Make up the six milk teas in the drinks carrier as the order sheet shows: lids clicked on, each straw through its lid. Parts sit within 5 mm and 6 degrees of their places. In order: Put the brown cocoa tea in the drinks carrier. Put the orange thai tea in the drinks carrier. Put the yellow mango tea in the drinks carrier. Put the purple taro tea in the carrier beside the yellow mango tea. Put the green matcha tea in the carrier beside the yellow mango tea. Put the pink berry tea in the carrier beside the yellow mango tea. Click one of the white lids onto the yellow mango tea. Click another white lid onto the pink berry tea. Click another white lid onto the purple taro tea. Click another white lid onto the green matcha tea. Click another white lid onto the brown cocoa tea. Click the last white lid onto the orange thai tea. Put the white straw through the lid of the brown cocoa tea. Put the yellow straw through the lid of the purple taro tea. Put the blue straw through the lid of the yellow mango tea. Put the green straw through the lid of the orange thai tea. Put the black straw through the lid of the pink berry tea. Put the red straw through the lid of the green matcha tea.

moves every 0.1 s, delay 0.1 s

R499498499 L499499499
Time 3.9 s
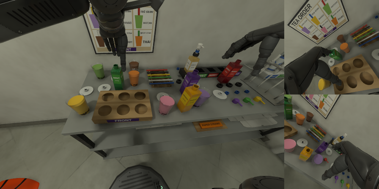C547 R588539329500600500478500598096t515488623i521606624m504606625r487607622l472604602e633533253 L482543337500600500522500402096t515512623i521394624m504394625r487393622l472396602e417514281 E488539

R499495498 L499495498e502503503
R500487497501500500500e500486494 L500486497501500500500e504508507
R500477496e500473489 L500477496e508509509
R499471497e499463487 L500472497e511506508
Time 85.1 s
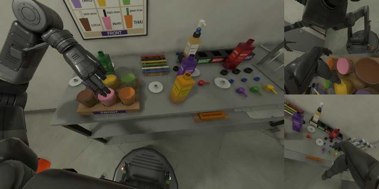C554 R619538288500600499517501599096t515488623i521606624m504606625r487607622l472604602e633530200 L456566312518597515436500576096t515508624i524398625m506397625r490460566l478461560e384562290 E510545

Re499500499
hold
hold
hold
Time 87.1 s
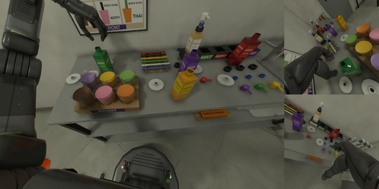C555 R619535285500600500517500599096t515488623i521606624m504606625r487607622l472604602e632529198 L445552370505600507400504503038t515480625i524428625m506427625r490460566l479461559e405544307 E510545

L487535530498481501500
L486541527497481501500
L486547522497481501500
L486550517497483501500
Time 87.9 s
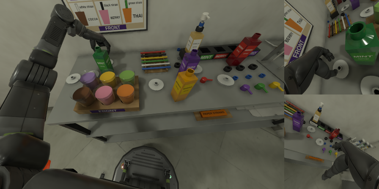C555 R619535285500600500517500599096t515488623i521606624m504606625r487607622l472604602e632529198 L436584388500600500409500458037t515479625i524427625m506427625r490460566l479461560e407556307 E510545

L500514499
hold
hold
L499499499
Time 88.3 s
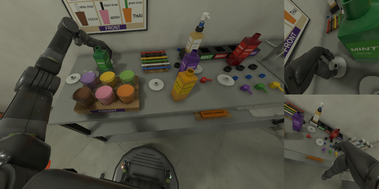C555 R619535285500600500517500599096t515488623i521606624m504606625r487607622l472604602e632530198 L435594389501600500411501455037t515479625i524427625m506427625r490460566l479461560e406560306 E510545

hold
L499502499
L500506499
L499510499500500501500
L499511499
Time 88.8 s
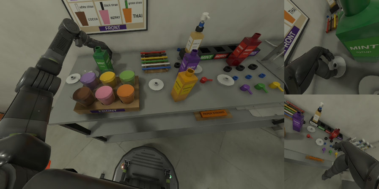C555 R619535285500600500517500599096t515488623i521606624m504606625r487607622l472604602e632529198 L435596389500600500411500455037t515479625i524427625m506427625r490460566l479461560e406561306 E510545

L499509499
hold
hold
Lt500497500i500503500m500502500
Lt500495500i500505500m500505500
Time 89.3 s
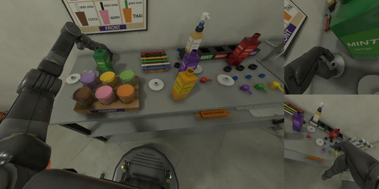C555 R619535285500600500517500599096t515488623i521606624m504606625r487607622l472604602e632529198 L435599389500600500411500455037t515479625i524427625m506427625r490460566l479461560e406563306 E510545

Lt500494500
Lt500494500i500505500m500505500
Lt500494500i500505500m500505500
Lt500494500i500505500m500505500
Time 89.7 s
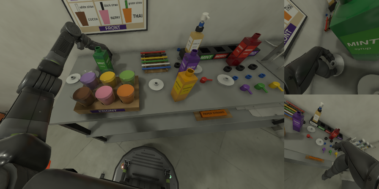C555 R619535285500600500517500599096t515488623i521606624m504606625r487607622l472604602e632529198 L435599389499600500411499455029t515476625i524432625m506432625r490460566l479461560e406563306 E510545

Lt500495500i499500500m500499500
Lt500495500
Lt500498499i500502499m500502499
Lt501492498i500506499m500506499r500500499l500500499
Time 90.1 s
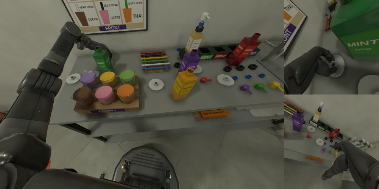C555 R619535285500600500517500599096t515488623i521606624m504606625r487607622l472604602e632529198 L435599389499600500411499455021t515469625i523434626m506433625r490460566l479461560e406563306 E510545

Lt501486495i499509498m500509497r500500497l501500497
Lt502482494i498509498m499509497
L499499499r500500497l501500497
L499489499i499509498r500500497l501500497
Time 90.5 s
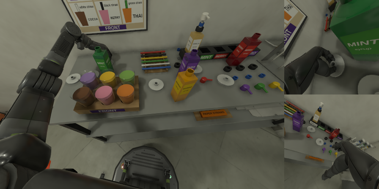C555 R619535285500600500517500599096t515488623i521606624m504606625r487607622l472604602e632529198 L435599389500600500411500455016t515468624i524436625m506436625r490460564l479461558e406563306 E510545

L499477500r500500497e500486503
L500459501500499500500i499509497r500500497l500500498e502477505
L501448501500498500500r500500497l500500498e505471506
L502441500500497500500
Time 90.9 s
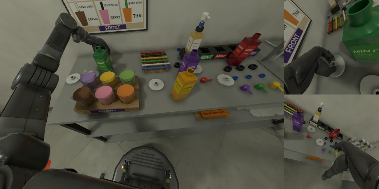C555 R619535285500600500517500599096t515488623i521606624m504606625r487607622l472604602e632529198 L435588390500600500411499454016t515467624i524437625m505437625r490460560l479461554e406558307 E510545

L503441499500497500500r500499498l500499498
L504442495499496500500
L505444489499496500500
L507448479500496500500r499499499l500499499
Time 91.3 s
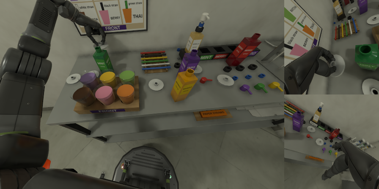C555 R619535286500600500517500599096t515488623i521606624m504606625r487607622l472604602e632530198 L436568390500600499413499450016t515467624i524437625m505437625r491460558l479460552e409546309 E510545

L509453470500496500500
L512465459500495500500
L515476452500496500500t501484495r500499499l500499499e469506481
L516487447500496500500
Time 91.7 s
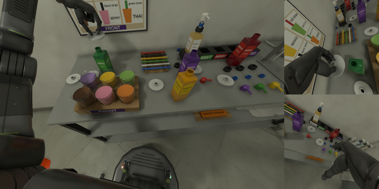C555 R619535285500600500517500599096t515488623i521606624m504606625r487607622l472604602e632530198 L441548376499600500417499444016t515467624i524437625m505437625r490459557l478459551e403542306 E510545

L517494445499496499500
L517501445499496499500
L518508446499497499500
L518517448500497499500
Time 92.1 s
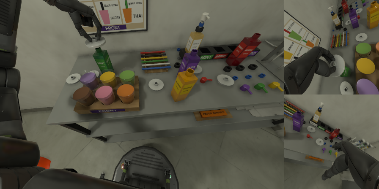C555 R619535286500600500517500599096t515488623i521606624m504606625r487607622l472604602e632529198 L448546354499600500420499440016t515467624i524437625m505437625r490458556l478458551e390546297 E510545

L517526452500497499500
L514535459499497499500e478511475
L511541469499498499500
L507538482
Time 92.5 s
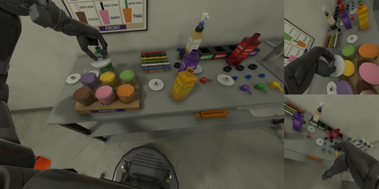C555 R619535286500600500517500599096t515488623i521606624m504606625r487607622l472604602e632529198 L454558336500600500423500436016t515467624i524437625m505437625r490458556l478458551e381551288 E510545

L503528492
L500515498
hold
L499500500
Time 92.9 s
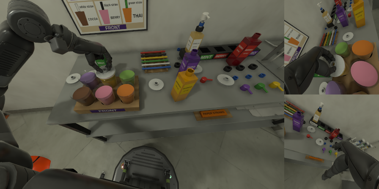C555 R619535285500600500517500599096t515488623i521606624m504606625r487607622l472604602e632529198 L456568333500600500423500436016t514467624i524437625m505437625r490458556l478458551e377554282 E510545

hold
Lt503484495i498509497m501507497r500499499
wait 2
L499498500
L499498500500499500500
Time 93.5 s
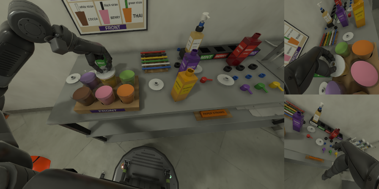C555 R619535285500600500517500599096t515488623i521606624m504606625r487607622l472604602e632529198 L456568333500600500423500436016t515468624i524437625m506437625r490457556l478458551e377554282 E510545

hold
L500499499
Lt501485495i498510497
hold
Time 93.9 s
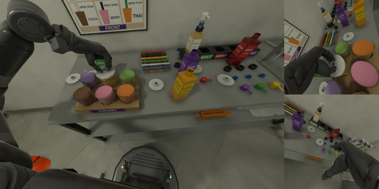C555 R619535285500600500517500599096t515488623i521606624m504606625r487607622l472604602e632529198 L456568333500600500424500435016t515468624i524437625m507437625r490457555l478458551e377554282 E510545

L499502499
L498506498
L498510498
L498510498
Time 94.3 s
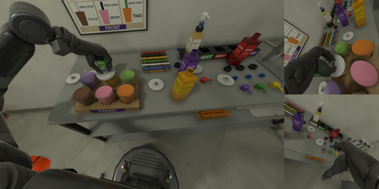C555 R619535285500600500517500599096t515488623i521606624m504606625r487607622l472604602e632529198 L455570333500600500424500435016t515468624i524437625m507437625r490457555l478458551e377554281 E510545

L499509499
L499509499
L500511500
L500514500
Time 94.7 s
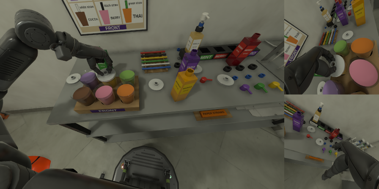C555 R619535286500600500517500599096t515488623i521606624m504606625r487607622l472604602e632529199 L455572333501600501424501435016t515468624i524437625m507437625r490457555l478458551e376555280 E510545

L500516500t502484495i498508498m499508497
R499499502
L499516500499501501500
hold
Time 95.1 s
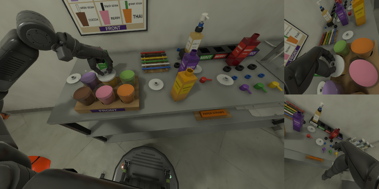C555 R619535286500600500517500599096t515488623i521606624m504606625r487607622l472604602e632530199 L455572334501600501424501435016t514468624i524437625m506437625r490457555l478458551e376555281 E510545

hold
L499510500
L499504500
L499498500
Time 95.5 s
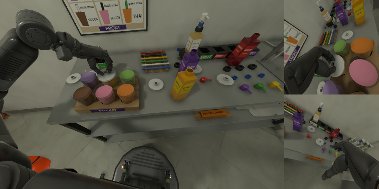C555 R619535286500600500517500599096t515488623i521606624m504606625r487607622l472604602e632529199 L455572333500600501424501435016t514468624i524437625m506437625r490457555l478458551e376555280 E510545

L499493500
L499492499
hold
L500496499
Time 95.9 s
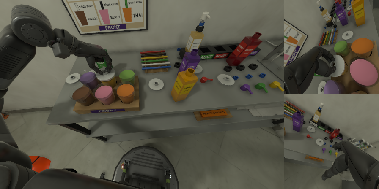C555 R619535285500600500517500599096t515488623i521606624m504606625r487607622l472604602e632529198 L455570332500600500424500435016t515468624i524436626m506437625r490457555l478458551e376555280 E510545

hold
hold
hold
hold
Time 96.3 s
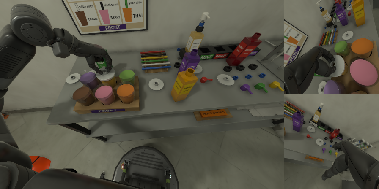C555 R619535285500600500517500599096t515488623i521606624m504606625r487607622l472604602e632529198 L455570332500600500424500435016t515467624i524436626m506437625r490457555l478458551e376555280 E510545

L499501499
L499503500
L499504500
L499503500
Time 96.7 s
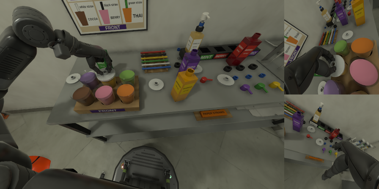C555 R619535285500600500517500599096t515488623i521606624m504606625r487607622l472604602e632529198 L455571333500600500424500436016t515467624i524436626m506437625r490457555l478458551e376555280 E510545

hold
hold
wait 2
R501504502
R505515507500499500500 Lt501484495i499509497
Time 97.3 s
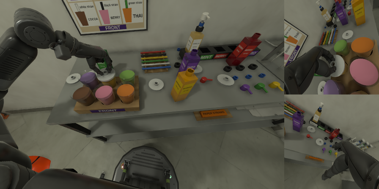C555 R619535286500600500517500599096t515488623i521606624m504606625r487607622l472604602e632529198 L455572333500600500424500435016t515468624i524436626m506437625r490457555l478458551e376555280 E510545

R508530515500497501500e507525510
R507543524500495501500e508532515
R502550529500493500500
R495549530500492499500
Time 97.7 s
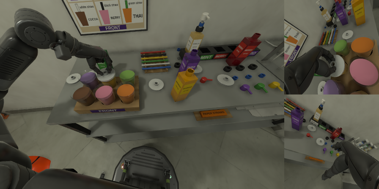C555 R621546291499600500513500599096t515488623i521606624m504606625r487607622l472604602e635538202 L455572333500600500424500435016t514468624i524437625m506437625r490457555l478458551e376555280 E510545

R489541527501492499500e503531523
R489529520501494499500e501519517
R493514510501496499500e500508509
R497504503e500503503
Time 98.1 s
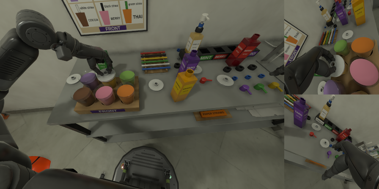C555 R618564302499600500502500600096t515488623i521606624m504606625r487607622l472604602e636551211 L455572333500600500424500435016t514468624i524437625m506437625r490457555l478458551e376555280 E510545

R499499500500500500500e500498501
Re500499501
hold
hold
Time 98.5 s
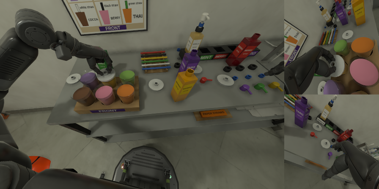C555 R618565303500600500501500600096t515488623i521606624m504606625r487607622l472604602e636551212 L455572333500600500424500435016t514468624i524437625m506437625r490457555l478458551e376555280 E510545

Rr500499500
Ri501500500m501500500r500480501l501492504
Ri502500500m502500500r501448487l503463506
Ri502500500r502438457l507439486
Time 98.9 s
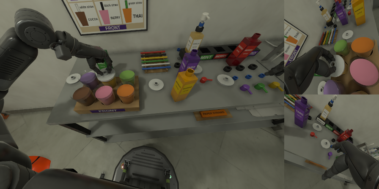C555 R618565303500600500501500600096t515488623i521606624m504606625r487601622l472602603e636551212 L455572333500600500424500435016t514468624i524437625m506437625r490457555l478458551e376555280 E510545

Rr502460447l506448460
Rl504475456
Rr501499488
Rr500500498
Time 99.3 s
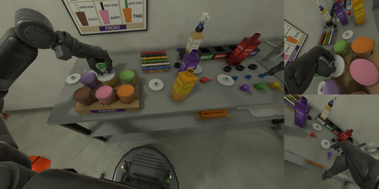C555 R618565303500600500501500600096t515488623i523606624m506606625r490540571l479538571e636551212 L455572333500600500424500435016t514468624i524437625m506437625r490457555l478458551e376555280 E510545

R500500500t500502501i500494501m500497500r500500497l500501495 Lt502488496i499506498m500505498
R499503508500498500500t500508501i500489501m500492500 Lt501496499i500502499m500502499
R498508518500495500500t500511501i501486501m500488500 Lt500501500i500499500m500499500
R498515532500491500500t500512501i501488500m500488500 Lt500501500i500499500m500499500
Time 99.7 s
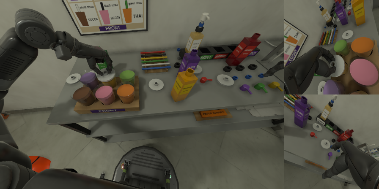C555 R618566306500600500499500600090t515493624i523596626m506601625r490540566l478539560e636553214 L455572333500600500424500435017t514468624i524437625m506436625r490457555l478458551e376555280 E510545

R497520542500489500500t500512500i500489500m500488500 Lt500502500i500498500m500498500
R496522548500488500500t500512500i500489500m500488500 Lt500502500i500497500m500498500
R496522549501488499500t500512500i500489500m501488500 L500498499t501507500i500494500m500494500r500501502l500501501
R497523548501488499500t500512500i500490500m501488500 L499489499t502511500i499490500m500492500l501503503
